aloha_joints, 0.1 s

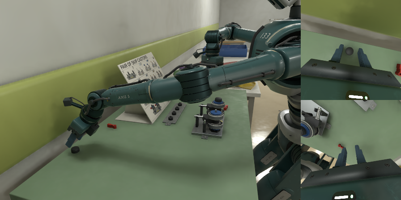R joints 101 54 -95 134 -82 89 -147, 317 -180 997, -1 -1 -100, 72 -69 0, 27. L joints 81 36 -96 41 88 -39 9, 729 389 898, 62 1 -79, 0 -100 -1, 45. Torso joints 402. Base. Camera 213 946 1290, 34 -88 -34, -94 -35 -4
[1.405, 0.627, -1.681, 0.723, 1.530, -0.676, 0.159, 0.41, 1.754, 0.945, -1.657, 2.337, -1.439, 1.556, -2.566, 0.24, 0.402, 0.000, 0.000, 0.000]

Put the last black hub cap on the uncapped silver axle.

[1.372, 0.606, -1.668, 0.686, 1.535, -0.652, 0.139, 0.41, 1.725, 0.917, -1.684, 2.359, -1.461, 1.570, -2.605, 0.24, 0.402, 0.000, 0.000, 0.000]
